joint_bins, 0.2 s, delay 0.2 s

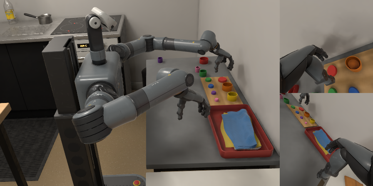R joints 55 111 -38 132 -80 57 -152, 426 -190 179, -1 0 -100, 95 33 -1, 79, tips 16 -1 124, 28 95 125, 6 95 124, -17 95 121. L joints 57 68 -50 93 55 -72 55, 694 340 107, -1 0 -100, -96 -29 1, 69, tips 17 -4 123, 27 -89 125, 6 -89 124, -13 -40 66. Torso joints 543. Base. Camera 268 -1098 829, -4 86 -51, 100 1 -7

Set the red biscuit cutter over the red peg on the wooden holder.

128 128 128 128 128 128 128 211 128 128 128 128 128 128 128 128 128 128 128 128 122 136 133 123 133 133 121 193 128 128 128 128 126 128 128 128 128 128 128 128 128 128 128 128
